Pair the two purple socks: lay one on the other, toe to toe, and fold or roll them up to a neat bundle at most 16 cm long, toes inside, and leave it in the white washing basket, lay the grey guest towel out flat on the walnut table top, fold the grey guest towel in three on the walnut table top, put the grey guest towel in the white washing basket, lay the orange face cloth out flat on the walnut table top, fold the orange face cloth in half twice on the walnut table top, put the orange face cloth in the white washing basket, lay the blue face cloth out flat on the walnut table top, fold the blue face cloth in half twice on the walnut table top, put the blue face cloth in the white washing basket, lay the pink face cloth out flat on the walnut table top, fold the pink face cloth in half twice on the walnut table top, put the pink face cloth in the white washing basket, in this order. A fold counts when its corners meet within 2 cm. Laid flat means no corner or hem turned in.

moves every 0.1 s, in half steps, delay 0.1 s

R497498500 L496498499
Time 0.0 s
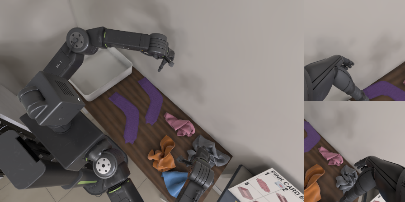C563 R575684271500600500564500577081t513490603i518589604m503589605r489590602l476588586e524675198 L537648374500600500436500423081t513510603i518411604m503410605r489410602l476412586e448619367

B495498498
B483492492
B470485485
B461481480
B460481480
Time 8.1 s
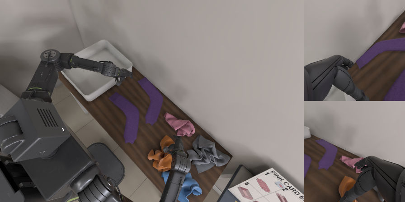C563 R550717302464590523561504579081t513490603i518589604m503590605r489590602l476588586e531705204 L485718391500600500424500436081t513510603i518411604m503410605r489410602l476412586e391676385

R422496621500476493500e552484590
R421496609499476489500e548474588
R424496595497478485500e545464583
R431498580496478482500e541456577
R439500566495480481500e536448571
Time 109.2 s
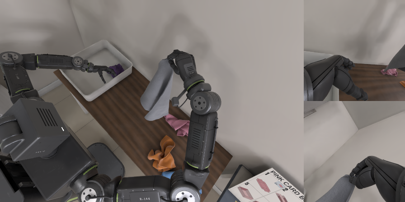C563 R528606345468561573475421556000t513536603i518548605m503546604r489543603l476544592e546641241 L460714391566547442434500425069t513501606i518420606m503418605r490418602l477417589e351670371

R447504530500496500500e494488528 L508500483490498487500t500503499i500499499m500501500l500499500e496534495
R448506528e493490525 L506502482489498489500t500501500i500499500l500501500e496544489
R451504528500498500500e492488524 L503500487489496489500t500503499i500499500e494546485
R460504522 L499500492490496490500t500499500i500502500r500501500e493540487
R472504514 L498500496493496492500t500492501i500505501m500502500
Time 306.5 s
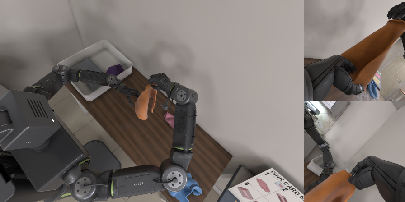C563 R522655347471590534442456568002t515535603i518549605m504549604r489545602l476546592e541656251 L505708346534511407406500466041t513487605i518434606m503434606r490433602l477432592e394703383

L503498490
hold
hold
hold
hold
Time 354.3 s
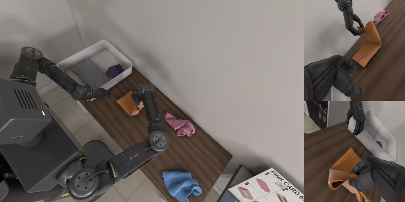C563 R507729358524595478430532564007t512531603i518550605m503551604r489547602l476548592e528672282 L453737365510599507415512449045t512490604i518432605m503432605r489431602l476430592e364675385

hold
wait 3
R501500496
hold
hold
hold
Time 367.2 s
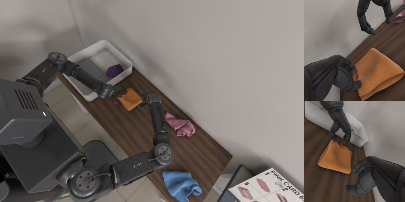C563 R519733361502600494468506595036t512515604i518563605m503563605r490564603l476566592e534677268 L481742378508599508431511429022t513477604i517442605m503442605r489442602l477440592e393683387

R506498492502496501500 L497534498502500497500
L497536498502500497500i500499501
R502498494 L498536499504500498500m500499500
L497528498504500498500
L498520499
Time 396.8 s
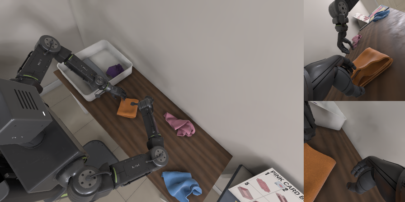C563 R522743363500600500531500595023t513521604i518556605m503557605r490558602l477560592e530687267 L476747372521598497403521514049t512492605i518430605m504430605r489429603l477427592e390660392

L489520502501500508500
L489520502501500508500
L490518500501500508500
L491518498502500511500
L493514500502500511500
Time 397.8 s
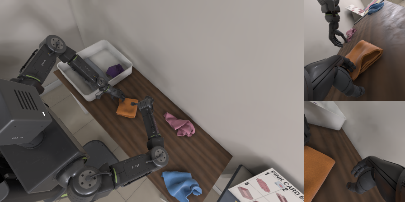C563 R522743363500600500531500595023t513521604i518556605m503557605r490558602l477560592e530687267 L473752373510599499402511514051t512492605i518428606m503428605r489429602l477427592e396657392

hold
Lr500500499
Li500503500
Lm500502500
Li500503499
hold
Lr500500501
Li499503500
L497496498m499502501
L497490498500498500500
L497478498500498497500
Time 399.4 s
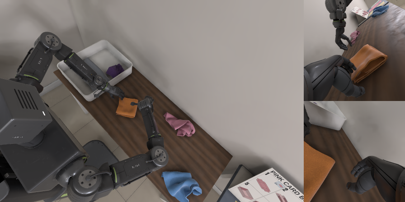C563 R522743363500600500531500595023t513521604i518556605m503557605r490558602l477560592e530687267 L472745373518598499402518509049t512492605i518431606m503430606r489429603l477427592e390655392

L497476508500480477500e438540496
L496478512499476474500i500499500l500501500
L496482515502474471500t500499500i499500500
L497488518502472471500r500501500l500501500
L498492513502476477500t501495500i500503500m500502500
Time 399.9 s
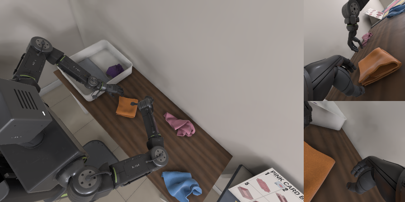C563 R522743363500600500531500595023t513521604i518556605m503557605r490558602l477560592e530687267 L473740376538593504408538490047t512491605i517431605m504431606r489430603l477429592e376665390

L497496510502482481500t500499500i500501500m500501500
L499498504501490488500
hold
hold
hold
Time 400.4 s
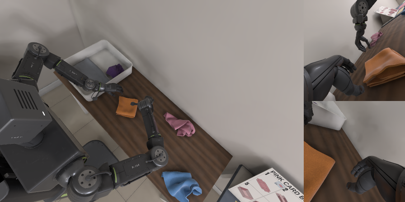C563 R522743363500600500531500595023t513521604i518556605m503557605r490558602l477560592e530687267 L473740378543590507411544484045t513489605i517432605m504432606r489431603l477429592e372670389

R504494491 L499498494502498501500
R513488482503498500500i500501500m500501500 L499494494500496503500
R524478468506498499500 L504490491499492504500
R535470454507498498500t500499500i500502500m500502500r500501500l500501500 L507488488500488507500t500501500
R539464445507498498500 L509488484498484509500
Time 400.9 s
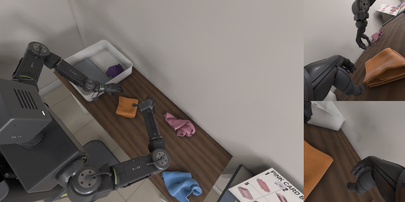C563 R525740359501600503530497595024t513521604i518557605m503558605r490558602l477560592e532686262 L473738377541591509411542480046t513490605i517432605m504432606r489431603l477429592e374669389

R542464441507496498500t500498500i500502500r500502500l500502500 L507488480498482509500
R539464442506496499500m500501500 L508490479498480509500
R536466442506498499500t500498500m500501500r500502500e520472437 L510492477498480509500
R532470444506498499500i500501500m500501500e516472439 L511494476497478510500
R531474446506498499500t500498500i500502500m500502500l500502500 L511494473496478509500
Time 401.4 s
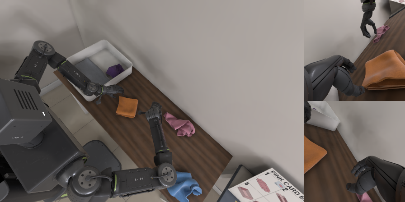C563 R534732347502600508528492596028t513519604i518559605m503559605r489561602l477561592e537680246 L475737373533594513413535466046t512490605i517432605m504432606r489431603l477429592e382668391

R528478446506500499500r500501500 L512496471497476508500e552502504
R525482447504500498500t500498500i500502500m500502500r500502500l500502500 L513498470497474508500
R521486446504502498500 L517498465497470508500
R518488446504502498500t500498500i500502500m500502500r500502500l500502500 L520498460497468508500
R514490455504502498500 L518500463498470506500
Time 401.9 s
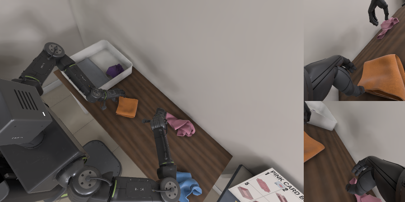C563 R540728334504599512528488595034t513516604i518563605m503563605r489563603l477565592e538677233 L479736365523596516421528445046t512490605i517432605m504432606r489431603l477429592e395670390

R508492466503502500500 L514502468498476503500
R504494475503502500500 L511502476498482503500
R503496480 L519504454492488501500e587470488
R503496480503502500500t500499500 L518504453493488502500e659376472
R506496469i500501500m500501500r500501500l500501500e497496488 L513500472499478504500e700322438
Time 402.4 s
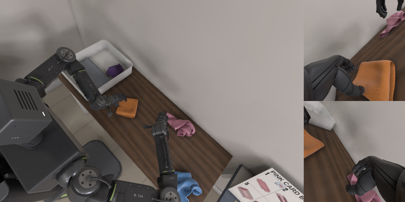C563 R542727329504599514530485594035t512515604i518563605m503563605r489564603l477565592e537675226 L483738356520597514428524435046t512490605i517432605m504432606r489431603l477429592e413667387

R508494456503504500500e495486461 L512498484502464507500e691338404
R509492449503506500500t500498500i500502500m500502500r500502500l500502500e492482454 L518498476502458507500e653394390
R505490451504506498500t500499500i500501500m500501500r500501500l500501499 L522502461498460506500e617446395
R501492458t500498500i500501500m500501500r500501500l500501499 L517506460496466505500e580474420
R500494467501504498500l500501500 L513508467496474505500e553494440
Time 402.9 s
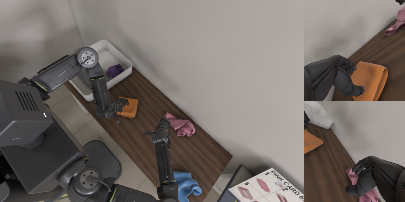C563 R544726319505599516533483593039t512514604i518565605m503565605r489565603l477567591e536672217 L487738350512598518447521418046t512490605i517432605m504432606r489431603l477429592e446644367

R499496474 L508510479498484503500e531500466
R499500482 L503512490
R499498484 L500514497
R497500488 L497518498
R497498490 L498522499
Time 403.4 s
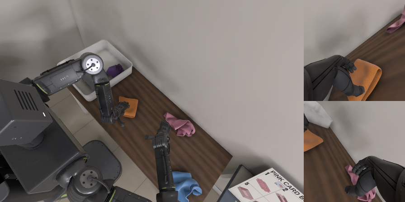C563 R544726315506599516534483593040t512513604i518565605m503565605r489565602l476568592e535670213 L488742348509598517452520414046t512490605i517432605m504432606r489431603l477429592e450646363

R497498490 L497526500
R497498490 L497532500
R498498493 L497534500
R496498495 L497536500
R498498496 L497536500
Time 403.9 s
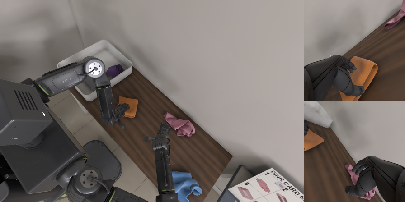C563 R544725313506599516534483593040t512513604i518565605m503565605r489565602l476568592e534669211 L488750348509598517452520414046t512490605i517432605m504432606r489431603l477429592e451653362

L497532500
L496524499
L497514500
Lm499499500
L497502500
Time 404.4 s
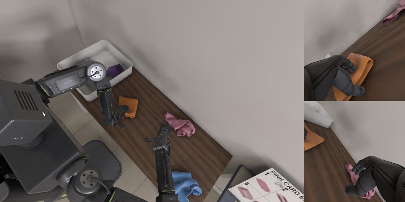C563 R544725313506599516534483593040t512513604i518565605m503565605r489565602l476568592e534669211 L488754348509598518452520414046t512490605i517431605m503431605r489431603l477429592e451657362

Li501500500
R497500500 Lm500499500
Lr500500499
Lm500500499
Lt500499500
L499502502501500498500t500497500i500501500m500501500r500506500l500505500
L499502502504502498500t500492500i500504500m500502501
L499502504504502498500t501487498i500506499m500503500l500504500
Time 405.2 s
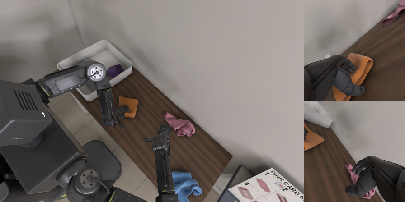C563 R544726313506599516534483593040t512513604i518565605m503565605r489565602l476568592e534669211 L488754348510598519452522415041t513486605i518433605m504432605r489435602l477434592e451658362

L499502504504502498500t501485498i500509499m500505500r500504500l500503500
L499500504502502497500t501487497i500509499m500506499r500505500l500504500e505498494
L499500504502502497500t500491498i500509499m500506500r500505500l500505500
L499500504501502498500t500493499i500508499m500506500r500506500l500505500
L499502504503502500500m500505500r500505500l500504500
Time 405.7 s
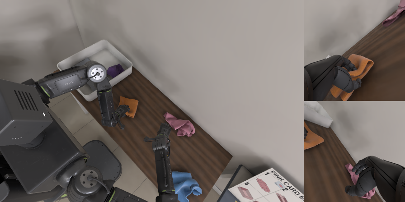C563 R544726313506599516534483593040t512513604i518565605m503565605r489565602l476568592e534669211 L488754349512597521451525416019t514472602i518441605m504439605r489440602l477440592e452657361

L499502504t500495499i500507499m500505499r500505500l500504500
L499502504501502498500t499497499r500504500l500503500
L499500504t499495498i500506499m500504499r500504500l500503500
L499500504500504500500t499495499m500504500
L499500504i499506499
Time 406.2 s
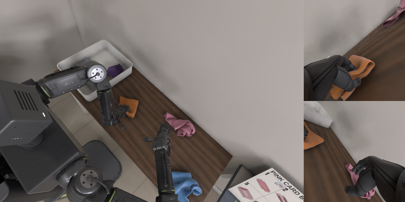C563 R544726313506599516534483593040t512513604i518565605m503565605r489565602l476568592e534669211 L489753350513597522450526418014t515470602i518444604m503443604r489445602l476445592e452657361

L499500504t499494498m500503500r501503500l500501500
L499502504t499493498i500506499m500504500l500502500e494506508
L499502504i500506499r500503500e493506510
L499502504t499493498i500506499
Lt499492498i500506499m500503499r500503499l501502500
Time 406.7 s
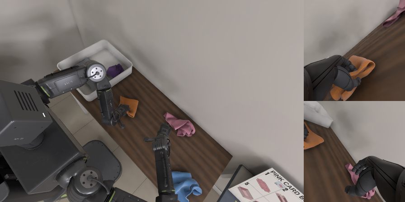C563 R544725313506599516534483593040t512513604i518565605m503565605r489565602l476568592e534669211 L489753351513597522449526418011t515470602i517446605m503446605r489448603l476447592e451657362

Lm500503499
Li500507498m500503499
Lt499491497m500504499r500503500l500501500
L498502503
hold
hold
Ll500501500
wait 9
L499496504500502500500e494500508
L498490509500504500500e489496514
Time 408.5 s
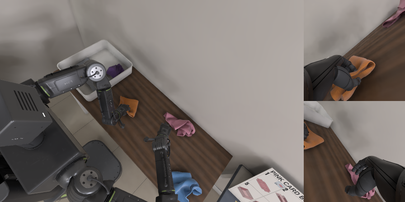C563 R544726313506599516534483593040t512513604i518565605m503565605r489565602l476568592e534669211 L490753351513597522449526418010t515469603i518447605m503447605r489449603l477450592e451657362

L501478516500506500500e478488529
L500466523501508498500e469482537
L501456526501510498500e461478545
L500448530501510498500e455474546
L497446530501512498500e448476549
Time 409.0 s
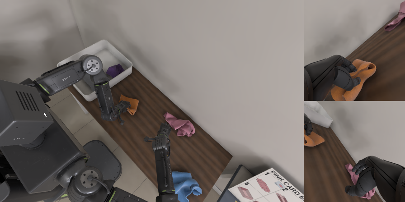C563 R544725313506599516534483593040t512513604i518565605m503565605r489565602l476568592e534669211 L490744357515596522443527422009t515468603i518447605m503448604r489450603l477450592e444653370

L499444532502512497500e448474546
L499442534504512495500e443474545
L498440536504512495500
L494436538504514495500
L493434540505514496500
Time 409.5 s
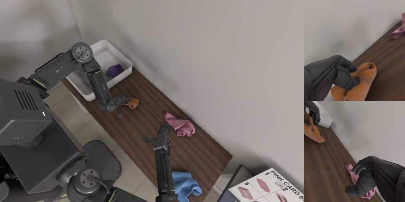C563 R544726313506599516534483593040t512513604i518565605m503565605r489565602l476568592e534669211 L490731365520595523437530429009t515468603i518447605m503448604r489450603l477450592e432646379

L489434542506514495500e450442520
L485434539506512495500e446446519
L480434540505512494500e428462526
L473434542505510494500e405484536
L465432546505510494500e385498539
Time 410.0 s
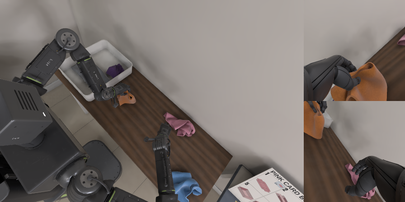C563 R544726313506599516534483593040t512513604i518565605m503565605r489565602l476568592e534669211 L488718373525594524432535436008t515468602i518447605m503448604r489450603l477450592e417636385

L460432550505510494500e373508535
L452432554506510492500e361514528
L448436556506508492500e354524520
L444444558506508492500i500507498e356534509
L443456559506506492500e367542497
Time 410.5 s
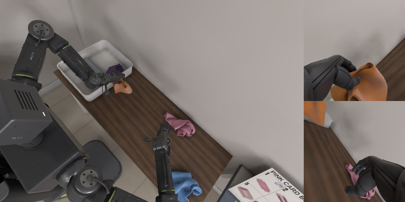C563 R544725313506599516534483593040t512513604i518565605m503565605r489565602l476568592e534669211 L478703385532591526430541442008t515468602i518447605m503447604r489450603l477450592e386639391

L440472560506506495500e370548489
L437484560505506494500e378556478
L433492562505504494500e382550471
L429494564505504494500
L428494566505504494500
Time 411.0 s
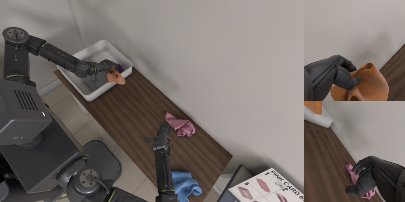C563 R544726313506599516534483593040t512513604i518565605m503565605r489565602l476568592e534669211 L462699400537588528429547447008t515468602i518447605m503447605r489450603l477450592e359650386

L429496564
L435498559504502495500
L441500555504500495500
L444508551504500495500
L447516547504500495500
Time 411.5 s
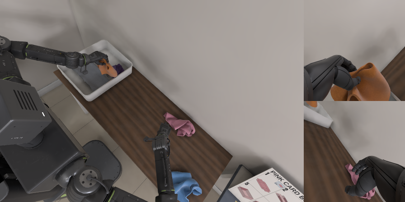C563 R544726313506599516534483593040t512513604i518565605m503565605r489565602l476568592e534669211 L449700413541586530430551449008t515468602i518447605m503447605r489450603l477450592e343655377

L453526542504500495500
L459532537
L468530526
L478522516
L488512506
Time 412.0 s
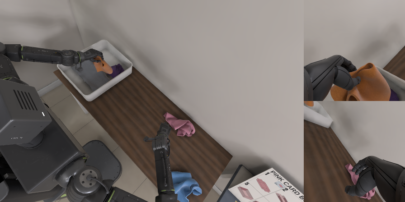C563 R544726313506599516534483593040t512513604i518565605m503565605r489565602l476568592e534669211 L441706420543585531431552450008t515468602i518447605m503447605r489450603l477450592e339657373

hold
L498500499
hold
hold
hold
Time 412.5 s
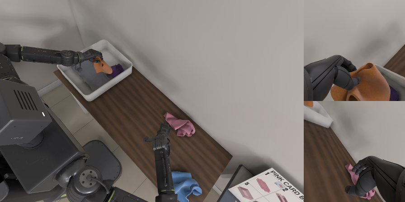C563 R544726313506599516534483593040t512513604i518565605m503565605r489565602l476568592e534669211 L441706420542585531431552450008t515468602i518447605m503447605r489450603l477450592e339657373

hold
L500498497501500498500
hold
hold
L498498499
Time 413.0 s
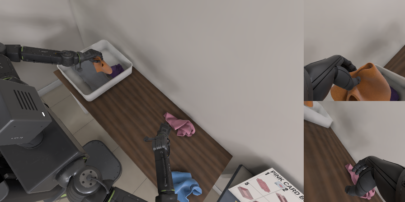C563 R544726313506599516534483593040t512513604i518565605m503565605r489565602l476568592e534669211 L441706420543585531431553450008t515468602i518447605m503447605r489450603l477450592e339657373

hold
hold
hold
hold
hold
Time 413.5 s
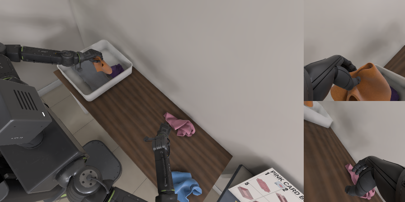C563 R544726313506599516534483593040t512513604i518565605m503565605r489565602l476568592e534669211 L441706420543585531432553450008t515468602i518447605m503447605r489450603l477450592e339657373

hold
hold
hold
hold
hold
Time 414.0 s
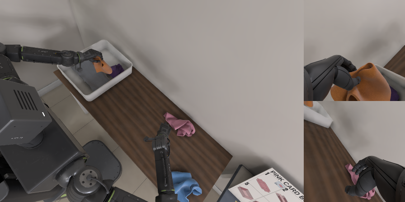C563 R544726313506599516534483593040t512513604i518565605m503565605r489565602l476568592e534669211 L441706420543585531432553450008t515468602i518447605m503447605r489450603l477450592e339657373

hold
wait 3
L500500503502502501500
L504504508502506501500
L505512516503510502500
L509518522504512501500
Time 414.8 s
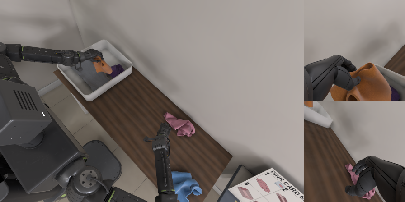C563 R544725313506599516534483593040t512513604i518565605m503565605r489565602l476568592e534669211 L442708422543585530429553453008t516468602i518447605m503447605r489450603l477450592e340657374

L507522523504514501500
L504526518504514501500
L499528512505514504500
L495530504505512504500
L492534497506512505500
